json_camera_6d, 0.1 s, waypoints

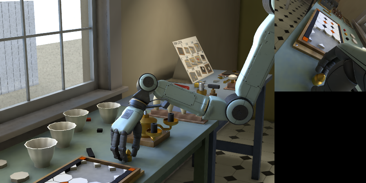R -31 222 1456, 1 97 23, -67 18 -73, 36, tips 19 29 149, 30 84 150, 8 84 150, -14 49 80. Base. Camera 1377, 0 -97 -23
{"arm": {"position": [-0.031, 0.222, 1.456], "rotation": [0.747, 0.151, -0.648, -0.665, 0.178, -0.725], "gripper": 0.036, "thumb": [0.019, 0.029, 0.149], "index": [0.030, 0.084, 0.150], "middle": [0.008, 0.084, 0.150], "ring": [-0.014, 0.049, 0.080]}, "base": [0.000, 0.000, 0.000]}

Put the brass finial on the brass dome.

{"arm": {"position": [-0.030, 0.225, 1.457], "rotation": [0.746, 0.154, -0.648, -0.666, 0.176, -0.725], "gripper": 0.037, "thumb": [0.019, 0.029, 0.149], "index": [0.031, 0.084, 0.150], "middle": [0.008, 0.084, 0.149], "ring": [-0.014, 0.048, 0.079]}, "base": [0.000, 0.000, 0.001]}
